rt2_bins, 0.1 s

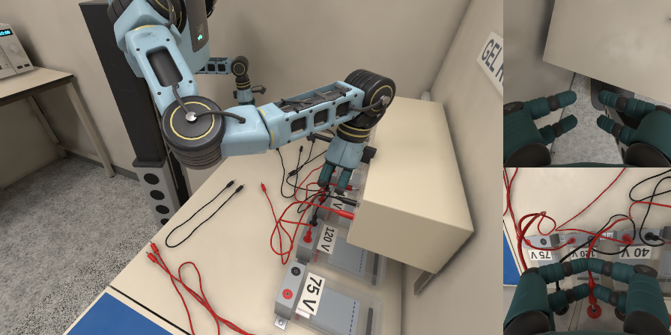R 458 -350 187, -12 -9 -99, 43 89 -14, 0, tips 19 -4 110, 19 6 110, -19 15 105, -19 -3 107. L 225 246 57, 14 -1 -99, -6 -100 0, 24, tips 19 20 109, 19 -20 109, -19 -20 109, -19 20 109. Base. Camera 312 -768 580, -6 78 -63, 100 7 -2

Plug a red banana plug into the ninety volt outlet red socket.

0 129 128 128 128 128 128 255 128 128 128 128 128 128 128 128 128 128 128 128 128 128 128 128 128 128 201 128 128 128 128 128 128 128 128 128 128 128 128 128 128 128
